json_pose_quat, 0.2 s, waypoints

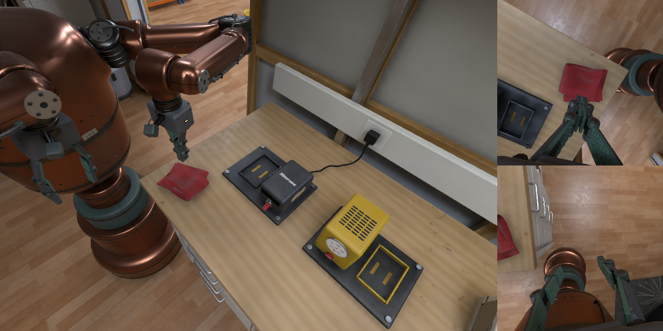R 357 -38 1052, 4 -17 -98, 23 -96 17, 75. L 416 226 1012, 0 0 -100, -98 -22 0, 0. Camera 878 34 1557, -43 44 -78, 69 73 3
{"right": {"position": [0.357, -0.038, 1.052], "rotation": [0.087, 0.989, 0.119, 0.009], "gripper": 0.075}, "left": {"position": [0.416, 0.226, 1.012], "rotation": [0.002, 0.780, -0.626, 0.001], "gripper": 0.000}}

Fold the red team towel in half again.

{"right": {"rotation": [0.087, 0.989, 0.118, 0.009]}, "left": {"position": [0.402, 0.227, 0.993], "rotation": [-0.001, 0.779, -0.627, -0.001], "gripper": 0.032}}
